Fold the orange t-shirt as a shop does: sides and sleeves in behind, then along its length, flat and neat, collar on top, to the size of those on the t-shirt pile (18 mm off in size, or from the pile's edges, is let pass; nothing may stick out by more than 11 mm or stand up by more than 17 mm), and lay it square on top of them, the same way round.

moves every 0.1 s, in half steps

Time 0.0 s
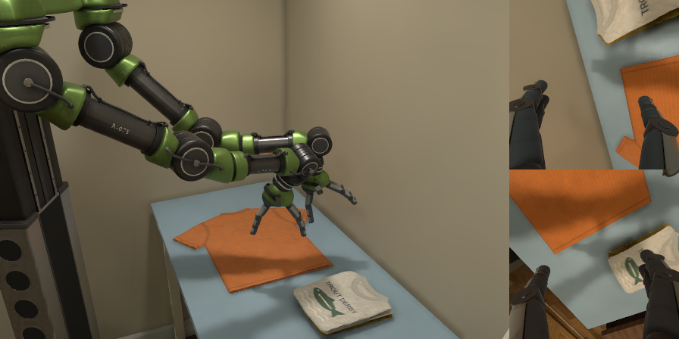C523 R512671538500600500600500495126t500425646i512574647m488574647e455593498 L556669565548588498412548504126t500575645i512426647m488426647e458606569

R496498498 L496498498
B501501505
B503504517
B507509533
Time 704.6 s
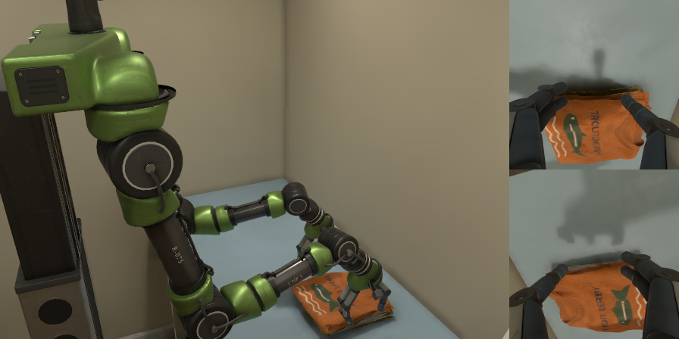C523 R564697479507600502404507472078t500452645i512547647m488547647e467655434 L543697539503600501597497523079t500549645i512453647m488453647e438653529

R496480505t500494500i500506500m500506500 L498480495501498498500t500506500i500494500m500494500
R495480506500498500500i500504500m500504500 L501480494t500504500i500496500m500496500
R494480508t500494500i500506500m500506500 L500480491501496498500t500506500i500494500m500494500
R493482510t500496500i500504500m500504500 L501480489i500496500m500496500
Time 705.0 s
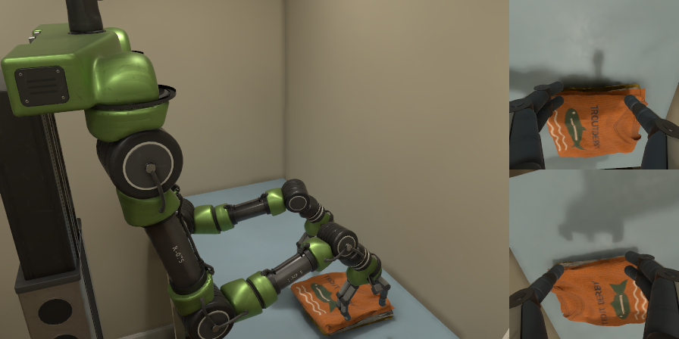C523 R563694480507600502404507472090t500446645i512553647m488553647e467655434 L543694538504600502597496524090t500554645i512447647m488447647e439653529

R494482513500498500500t500494500i500506500m500506500 L500482487501496498500t500506500i500494500m500494500
R491480515500496500500t500496500 L501482487501496498500t500504500
R491480515t500494500i500506500m500506500 L500482485501494498500t500506500i500494500m500494500
R490480517502496501500 L501482483501494498500
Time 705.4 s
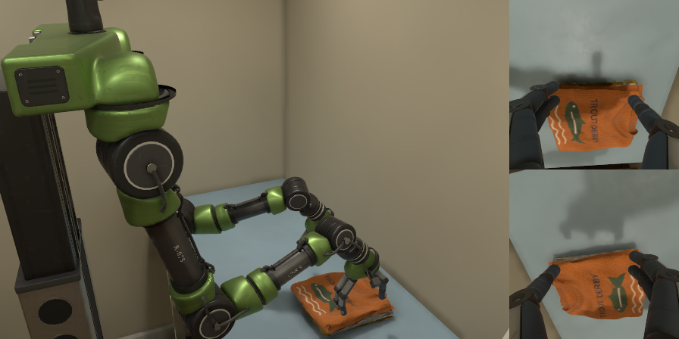C523 R562691483507600502405507470102t500440646i512559647m488559647e468654435 L544691535505600502596495526102t500560645i512441647m488441647e439653528

R491482520t500494500i500506500m500506500 L502482481501494498500t500506500i500494500m500494500
R490482522500496500500 L502482481499494497500
R488484521500496500500t500495500i500506500m500506500 L503482479499494497500t500505500i500494500m500495500
R488484521500496500500t500496500 L503482479499492497500t500504500m500496499
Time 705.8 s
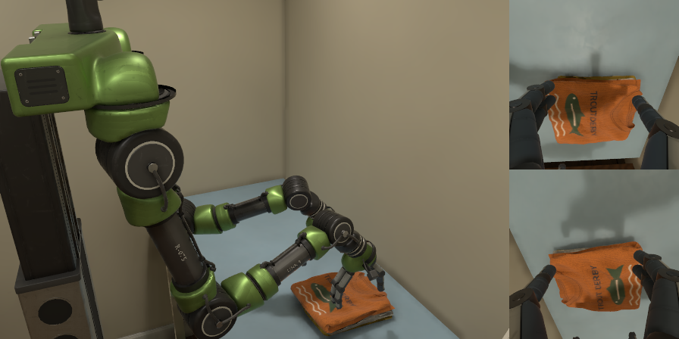C523 R561688486506600503405507468114t500434646i512565647m488565647e468654436 L544688532506600502595494530114t500566645i512435647m488435647e440653527

R489484519500496500500t500495500i500505500m500505500 L502482481501492498500t500505500i500495500m500495500
R491486520500496500500t500496500i500504500m500504500 L503484484501494498500t500504500m500496500
R491488514t500495500i500505500m500505500 L502488486501496498500t500505500i500495500m500495500
R493492510
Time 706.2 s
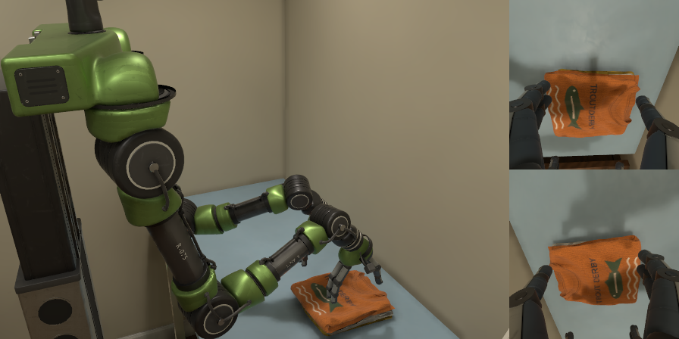C523 R560686489506600503406507466126t500428645i512571647m488571647e469654437 L545686529507600503594493533126t500572645i512429647m488429647e441653526

L498496495500498500500m500498500
hold
hold
hold
R496496498501500498500 L496496498
